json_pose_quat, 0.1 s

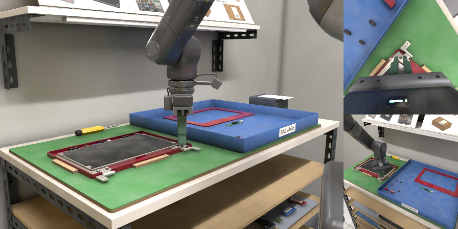R 506 -225 835, 0 0 -100, -44 90 0, 13. Base. Camera 179 532 1064, 42 -89 -20, -91 -42 0
{"arm": {"position": [0.506, -0.225, 0.835], "rotation": [0.001, 0.226, -0.974, -0.001], "gripper": 0.013}, "base": [0.000, 0.000, 0.000]}

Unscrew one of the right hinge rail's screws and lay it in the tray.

{"arm": {"position": [0.506, -0.224, 0.835], "rotation": [0.001, -0.007, -1.000, 0.001]}}
